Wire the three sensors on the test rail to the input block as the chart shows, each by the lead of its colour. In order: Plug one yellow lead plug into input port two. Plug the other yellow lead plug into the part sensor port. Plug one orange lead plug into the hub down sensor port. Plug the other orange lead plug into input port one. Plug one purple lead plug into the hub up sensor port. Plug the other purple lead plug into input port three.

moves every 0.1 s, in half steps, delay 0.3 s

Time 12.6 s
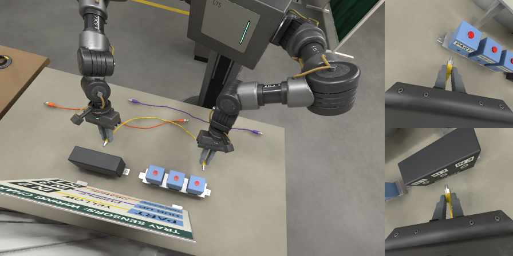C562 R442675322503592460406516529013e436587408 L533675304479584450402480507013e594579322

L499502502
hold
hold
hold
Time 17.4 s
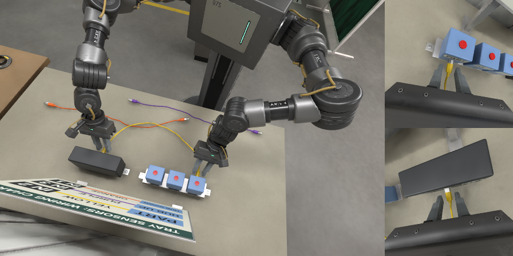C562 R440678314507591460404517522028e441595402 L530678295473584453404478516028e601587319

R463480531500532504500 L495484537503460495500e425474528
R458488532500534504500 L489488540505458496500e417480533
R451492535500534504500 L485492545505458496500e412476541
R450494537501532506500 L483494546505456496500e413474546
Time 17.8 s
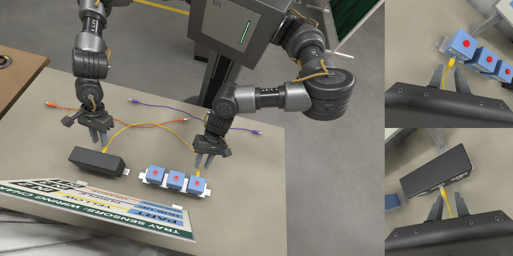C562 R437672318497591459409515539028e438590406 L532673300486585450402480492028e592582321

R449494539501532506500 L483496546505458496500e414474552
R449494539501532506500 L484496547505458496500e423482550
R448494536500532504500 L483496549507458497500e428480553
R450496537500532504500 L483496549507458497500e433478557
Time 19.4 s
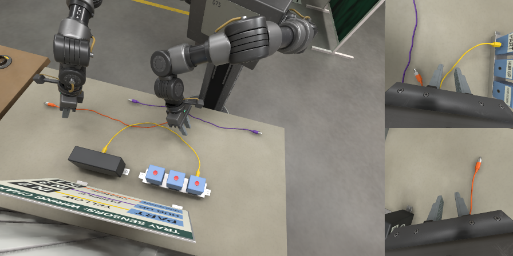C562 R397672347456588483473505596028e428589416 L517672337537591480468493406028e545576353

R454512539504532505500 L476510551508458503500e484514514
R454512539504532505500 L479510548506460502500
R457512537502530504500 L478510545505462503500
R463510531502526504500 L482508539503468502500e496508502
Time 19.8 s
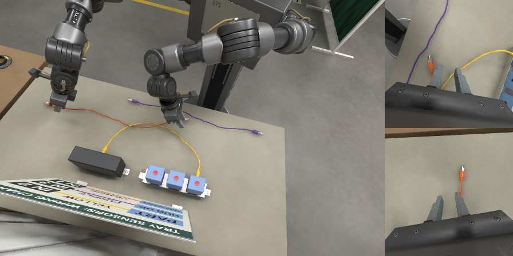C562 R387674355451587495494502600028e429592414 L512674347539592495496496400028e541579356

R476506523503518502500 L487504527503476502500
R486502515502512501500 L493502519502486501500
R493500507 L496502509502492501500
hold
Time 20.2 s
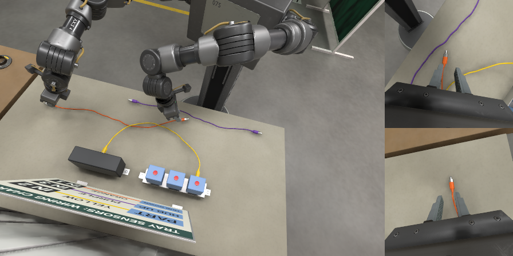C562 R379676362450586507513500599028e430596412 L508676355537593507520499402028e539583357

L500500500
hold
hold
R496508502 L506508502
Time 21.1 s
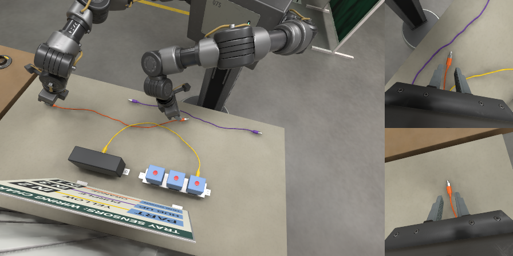C562 R377679364450586509517500599028e431599411 L509679357536593509525500403028e540584356

R486524503 L512528503
R489520502 L508522503
R492512502 L506514502
R494510501 L504510500
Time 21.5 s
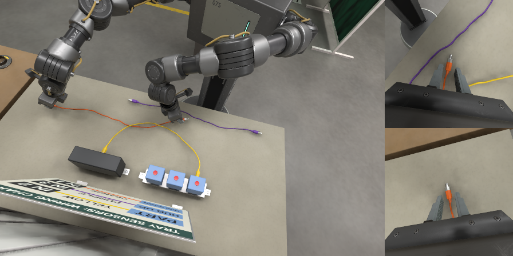C562 R373686365450586509518500598028e432605410 L512686358536593509525500403028e541589352

hold
R500500500
hold
R500498500500500500472 L500498500500500500472
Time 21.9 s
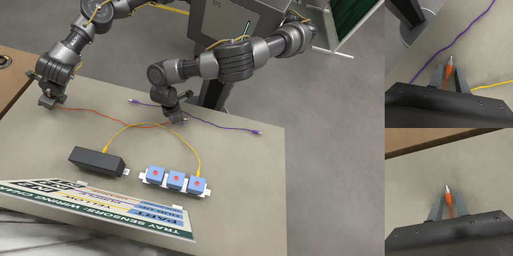C562 R371688365450586509518500598028e433608409 L513688358536593509525500403028e542591351

hold
hold
hold
L502500501
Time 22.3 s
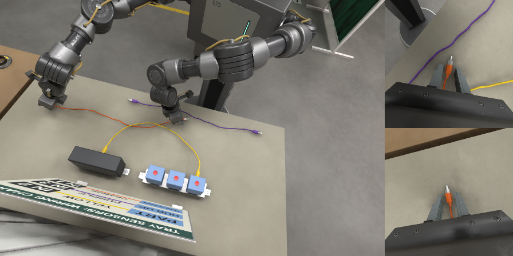C562 R371688365450586509518500598028e433608409 L513688358536593509525500403027e542591351

hold
hold
L500500500
hold
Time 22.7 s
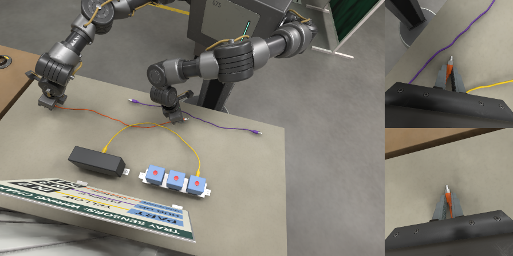C562 R371688365450586509518500598013e433608409 L513688358536593509525500403013e542591351

hold
R503494499500496500500 L499494497500504500500
R507488497500492500500 L499488494500510500500
R513474491500486500500 L498476492500520500500
R522466488500480500500 L498468489500528500500
R532458480498474499500 L496460481497536501500
R542460475498470499500 L495462475497540501500e492456528
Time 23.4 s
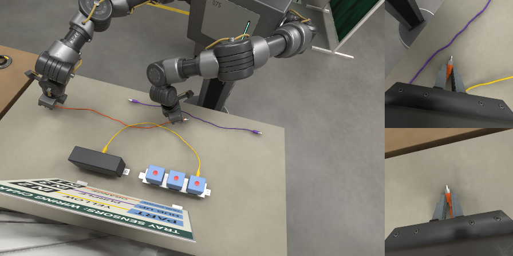C562 R372686364449586507513500599013e431605411 L513686357537593507519500402013e541589352

R554466468496468500500 L492466469496540502500e492458528
R561474463494468498500 L489474462494542501500e497470519
R567480462494468498500e485480524 L486478458493542503500e502482508
R569480459495468497500 L486480458493542503500
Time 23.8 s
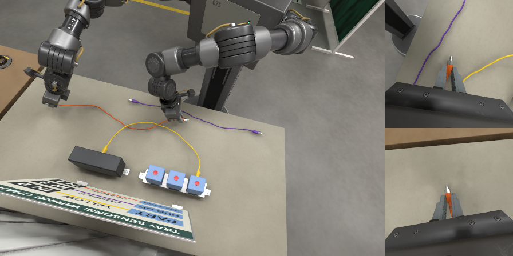C562 R379679360449586498496501600013e427598416 L512680353537593498497499400013e540583356

R571482460495468497500 L486480458493542503500
R572482458492468497500 L486480458492542502500e507488497
R572482458492468497500 L486480458491542503500
R571482460492468497500 L486482458492542505500
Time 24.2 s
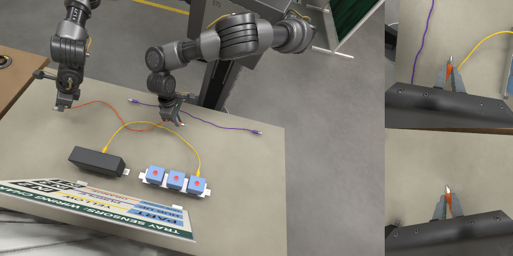C562 R392675353452586483475505597013e424593420 L509676345533593484469495405013e540578358

R572484458495468497500 L486484458493542503500e516486486
R573486461495468497500 L484486461495542504500e517492480
R574490459495468497500 L484490461495542504500e522492476
R574496459495468497500 L483496460497542505500e525500468
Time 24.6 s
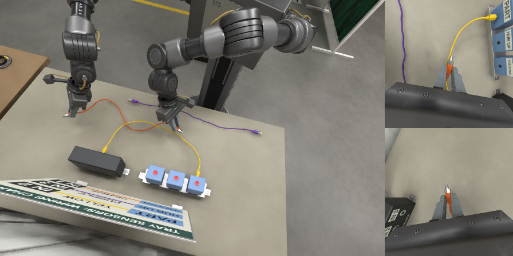C562 R408671344459586468452510587013e424589422 L506671336523592470440489421013e542574357

R575500460496466495500 L483500460497542505500
R575504460496466495500 L483504460497542505500e532506461
R574506462496468495500 L484506461496542507500e533508459
R574506462496468495500 L483506463498542506500
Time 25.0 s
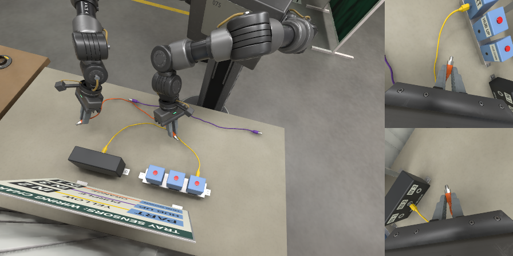C562 R422670336470585457434514574013e425589420 L503670328511592463421485441013e547574352

R576506463496468495500 L483506463498542506500
R576506463496468495500e516502479 L483504463497542505500
R572506465498468496500e517504478 L484506466497542505500
R568508465498468496500e516508479 L484508469498542506500e545518455
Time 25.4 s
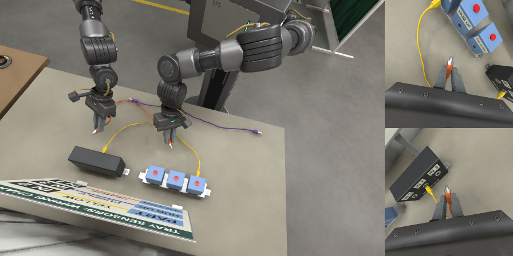C562 R437671329483585450420518558013e427590417 L499672321496592460408482466013e553575345

R558514468496468495500 L486516470500542507500e553538444
R547522471496468495500 L488522471500542507500e552544445
R531526477498470496500 L491526477498538506500
R519526481498474496500 L490526486500534504500
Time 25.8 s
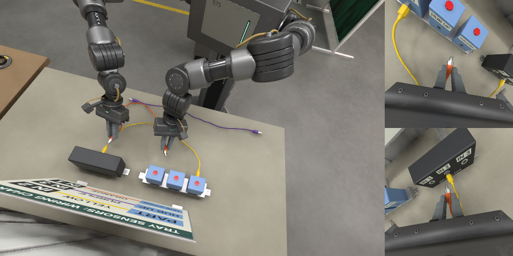C562 R450673322496584446410521539013e430592413 L496673314482591462403478494013e561578337

R511520490498482496500 L494520494500524504500
R506512494499488497500 L496512495501516503500
hold
hold
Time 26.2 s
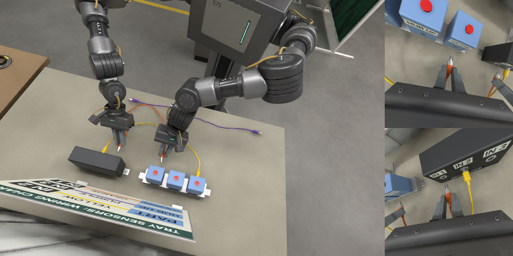C562 R455678318507584446406523523013e431596411 L495678311471590467404475515013e567583332

hold
R499500502
hold
R499500497 L498500499
R499500494 L497500493
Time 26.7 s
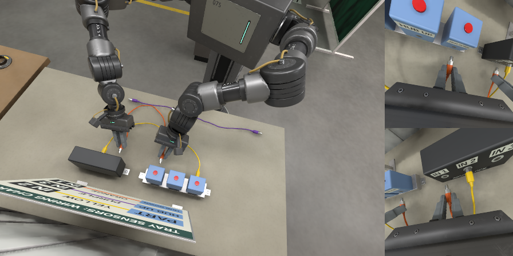C562 R456679318510584446405524520013e431597411 L495679310469590468405474519013e569584330

R498500489 L498500489
R496500488 L498498489
R499498487 L498498489
R498498489 L498500489e503512495
R498498489 L498500489e504516493
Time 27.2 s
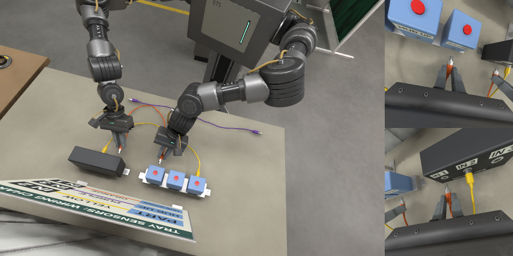C562 R455679317510584446405524520013e432597410 L494679309469590468405474519013e568584330

R496500488 L499500487e507516493
R498500489 L499500487
R498500489 L498500489
R498498489 L496498488
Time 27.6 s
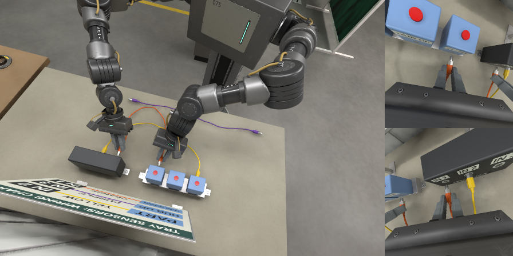C562 R455679315510584446405524520013e433598408 L494679307469590468405474519013e569586330

R499498487 L498498489
R497498486 L497500486
R495500485 L496500483
R495500482 L495500482
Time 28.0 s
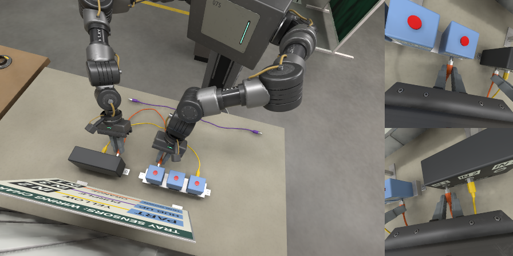C562 R454679312510584446405524520013e435598407 L493679305469590469405474519013e569587329

R495500482 L495500482
R494500480 L494500480
R495500478 L493500477
R493500477 L493500477
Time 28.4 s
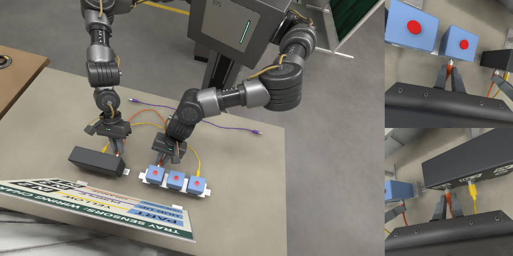C562 R454679311510584447405524519013e436599405 L493679304469590469405474519013e569588329

R494500480 L493500477
hold
R495500482
hold
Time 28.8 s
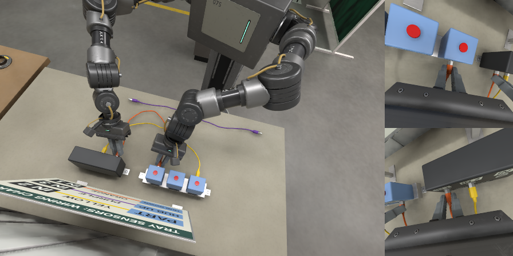C562 R454679310510584447405524520013e438599404 L493679302470590470405475519013e568589329

hold
R498500489 L495500490
R499500494 L498500496
R498500499 L498500499
R501500503 L501500503
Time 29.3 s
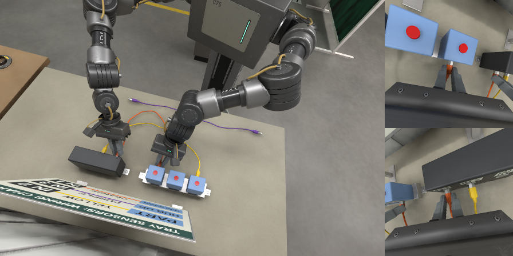C562 R454679310511584447405524520013e438599404 L493679302470590470405475519013e568589329

R501500503 L501500503
L500500504
R501500503
hold
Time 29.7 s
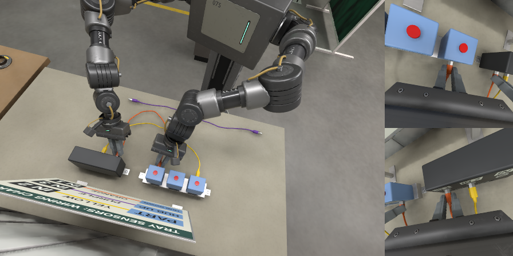C562 R454679310510584446405524520013e436599405 L493679302469590468405474519013e569588329

hold
R501500506500500500515 L501500506500500500515
hold
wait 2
R500496500500502500500 L502496501
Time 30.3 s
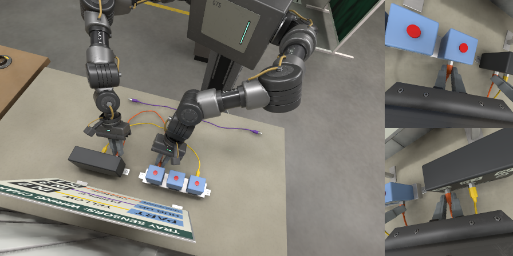C562 R454679310510583446405524520013e436599406 L493679302469589468405474519014e569588329

R498492503500506500500 L504492500501494498500
R495482511501512503500 L511482505499486497500
R495472523501522503500 L520472513498478496500
R497466534502530504500 L536466521496470495500
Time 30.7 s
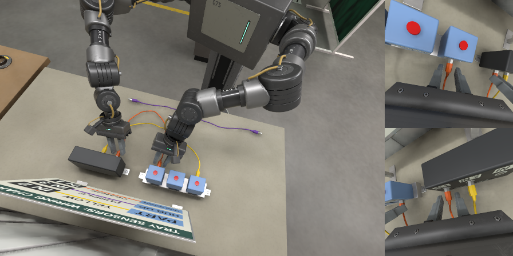C562 R454679311510583446405524520028e436599406 L493679303469590468405474519028e569588329

R500472545504536505500 L557468527497462493500
R503478552504540505500 L575476531498458492500
R507488556504542505500e507470500 L591486537497458491500e507470504
R509490560506542506500 L600492540497458491500e506472506
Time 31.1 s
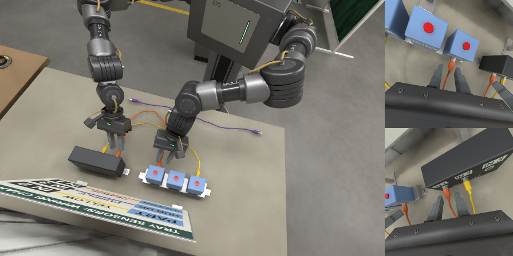C562 R453674316499584446409522535028e434593409 L498674306477590462403477503028e569583331

R511494564506540506500 L603492543497458491500e505464510
R513494565506542506500 L605494544499456490500e502458515
R513494565506542506500 L605494544499456490500e494448525
R512494562506542506500e539472473 L602496544499456490500e495454523
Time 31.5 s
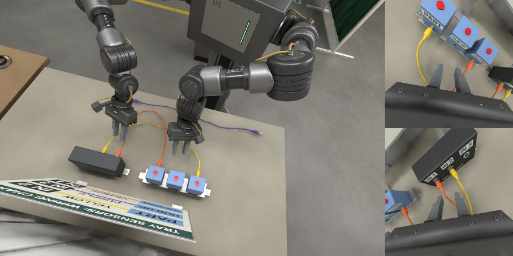C562 R453671325484585450420518557028e435589409 L513671312491590457404481480028e570578331

R514496564507542504500e547458471 L604496545499456490500e494456525
R514502566507542504500e558450468 L606500546501456491500e501468517
R514504566507542504500e563450469 L606504546502456489500
R513510568508542503500e566452471 L605512548504456491500
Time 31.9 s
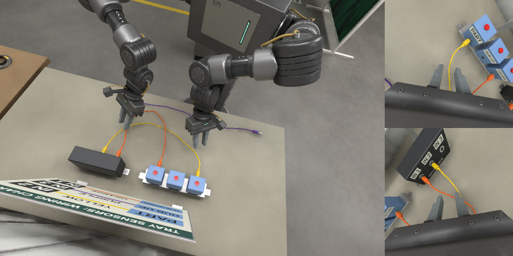C562 R456670340466585460441513579028e442583404 L535670322511589456414486450028e570568336

R513514568509542501500e563462472 L605514548504456491500e515502491
R514516566509542501500e557474475 L602518549505456492500e516502489
R515516569509542501500e553482477 L602518551505456492500
R515516569509542501500e541492481 L601516550505456492500
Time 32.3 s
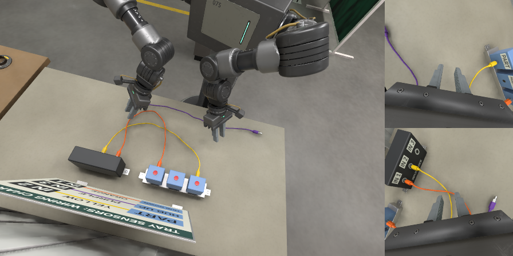C562 R458670351456586473462510592028e451575400 L553670330526588461429490430028e571565336

R516516567507542500500e540494483 L601516550505458492500
R517516563507540500500e536494485 L595516549505460492500
R514512556506536502500 L588516544505462492500
R511510545506528502500 L568512534504470493500
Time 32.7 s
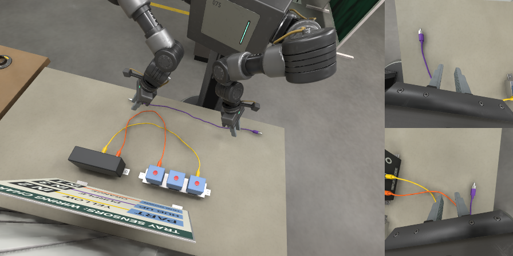C562 R461674366450586493493504600028e462571395 L575674341541588475455495411028e577568332

R508508531504520500500 L544508524503480495500
R504504519503512499500 L524504515502488497500
hold
hold
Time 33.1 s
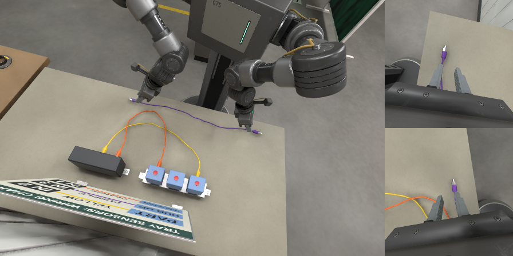C562 R463676376449586507515501599028e466572393 L590676349549586488477499403028e583571328

hold
R494510501 L507508500500502500500
R488522504 L515518498
R482532505 L521530497500504500500
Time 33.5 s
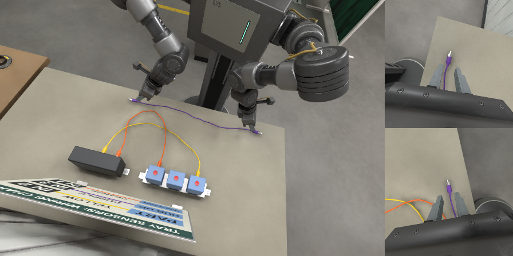C562 R464676378449586509519500598028e465572393 L592677350551586490480500402028e584572327

R481534504 L521534497
R481534504 L521534497
R481532504 L519530496
R483526504 L517526496
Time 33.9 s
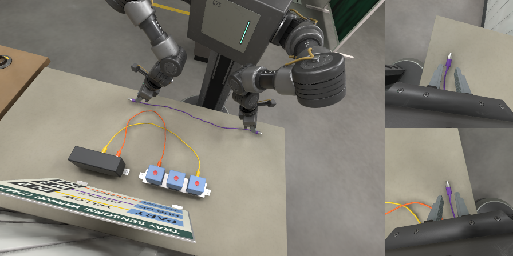C562 R461681378449586510519500598028e464575393 L595681350550586489479500402028e585575326

R488520504 L513520499
R492512502 L508514498
R494508501 L504508500
hold
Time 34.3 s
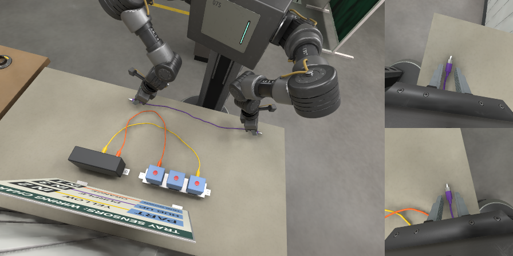C562 R458687379449586510519500598028e461580392 L599687349550586489478500402028e586582323

hold
L500500500
R500500500500500500472 L500500500500500500472
hold
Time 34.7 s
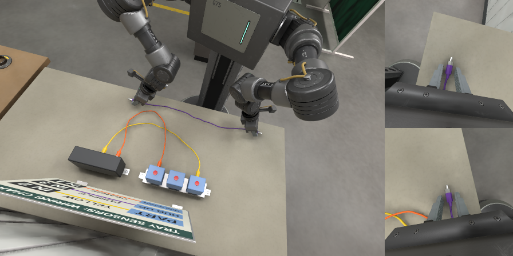C562 R457688379449586510518500598028e460582392 L599688349550586489478500402028e586584322

hold
hold
hold
hold
hold
